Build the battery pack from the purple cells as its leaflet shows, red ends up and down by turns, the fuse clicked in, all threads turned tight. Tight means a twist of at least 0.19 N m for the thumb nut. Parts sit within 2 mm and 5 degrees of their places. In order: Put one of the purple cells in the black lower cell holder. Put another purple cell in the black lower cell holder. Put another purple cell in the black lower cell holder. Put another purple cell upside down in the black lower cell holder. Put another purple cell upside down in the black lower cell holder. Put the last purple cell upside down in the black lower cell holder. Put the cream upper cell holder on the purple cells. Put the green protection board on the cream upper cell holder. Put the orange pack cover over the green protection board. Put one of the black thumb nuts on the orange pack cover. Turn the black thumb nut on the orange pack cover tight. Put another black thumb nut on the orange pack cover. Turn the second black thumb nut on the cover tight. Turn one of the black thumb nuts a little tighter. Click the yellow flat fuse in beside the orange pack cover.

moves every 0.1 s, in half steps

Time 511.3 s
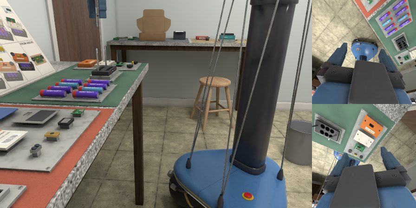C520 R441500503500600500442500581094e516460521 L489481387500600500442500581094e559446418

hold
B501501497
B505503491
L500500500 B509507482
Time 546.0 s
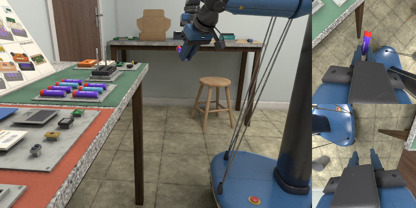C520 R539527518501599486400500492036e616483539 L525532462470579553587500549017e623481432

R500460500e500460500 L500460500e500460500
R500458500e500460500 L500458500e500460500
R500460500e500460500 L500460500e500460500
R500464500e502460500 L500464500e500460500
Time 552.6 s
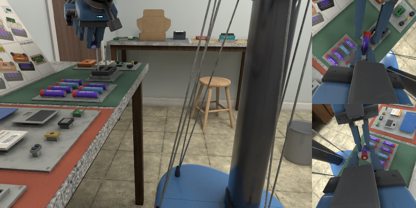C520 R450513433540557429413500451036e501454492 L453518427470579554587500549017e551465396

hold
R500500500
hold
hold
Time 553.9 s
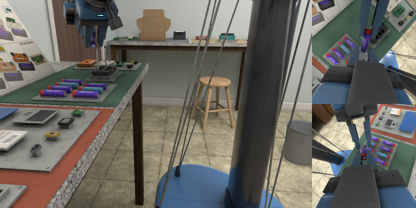C520 R450512433540558429413500451017e501454492 L454517426470579554587500549028e552465396

R495484530516510504500 L503494470494486492500
R499486536530516507500 L491506466490476486500
R503488536536520507500 L483516470486468480500
R503492534538522507500 L477526475484464478500
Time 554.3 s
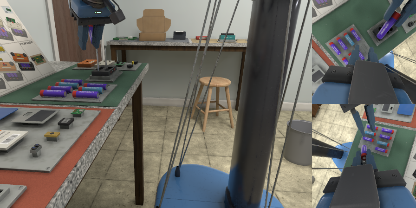C520 R450509442528575440407506464017e510459495 L452519419471586541575495566028e550465396

R503494532538522509500 L472530477484464478500
R503494530538522509500 L472530477486464478500
R501494530538522507500 L474528479486464478500
R501496530538522507500 L476528479484464478500
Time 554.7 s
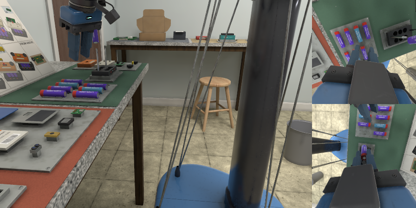C520 R450508449514591461402508483017e518462495 L446526414477594524553492584028e541466395

R503496530538522509500 L476526477484464478500
R503498530538522509500 L476526479486464478500
R501502528538522507500 L476526479486464478500
R499510526536520507500 L478528480484466478500
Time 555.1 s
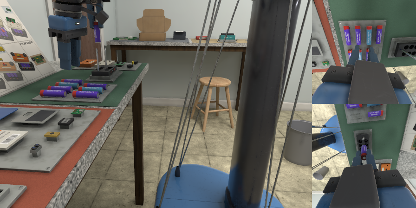C520 R451508455503599487400504502017e522463493 L441532409490599508526495596028e528466396

R500534520528516507500 L480532482486468480500
R500560514520512504500 L482536484488472482500
R500574508510506502500 L490534490492482488500
R502574502 L496528498
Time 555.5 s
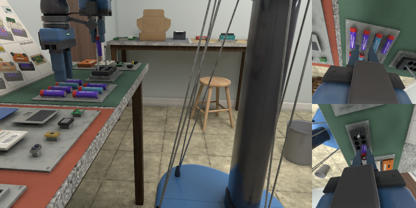C520 R450521458501600500400501509017e523463492 L438540407501600500509500600028e516465398

R502558500 L500518500
R502538500
R500518500
hold
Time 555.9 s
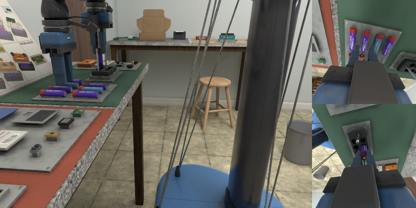C520 R451529458500600499400500509017e523463492 L438541407500600500509500600028e515464398

hold
hold
R500502498 L502504500
R500508496 L502508500
R500510498 L502510500
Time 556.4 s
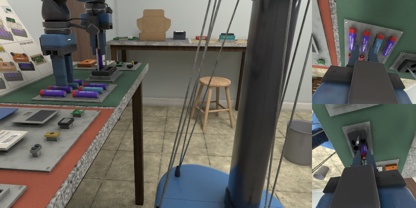C520 R451530458500600499400500509017e522463492 L438543407500600500509500600028e515464398

R500510500 L500510500
R500508500 L500512500
R500508500 L500510500
R500510500 L500510500
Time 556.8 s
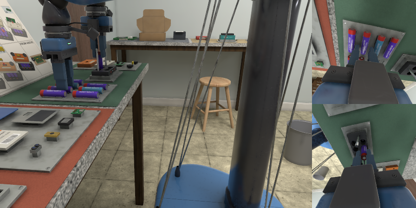C520 R450532458500600499400500509017e522463492 L438545407500600500509500600028e514464398

R500510500 L500510500
R500510500 L500510500
R500510500 L500506500
R500510500
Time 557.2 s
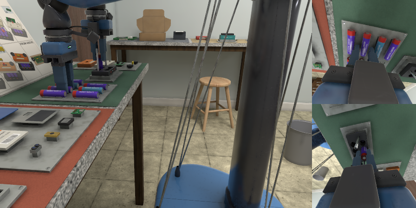C520 R450535458500600499400500509017e522463491 L438547407500600500509500600028e513464398

R500508500
R500508500
L502500500
hold
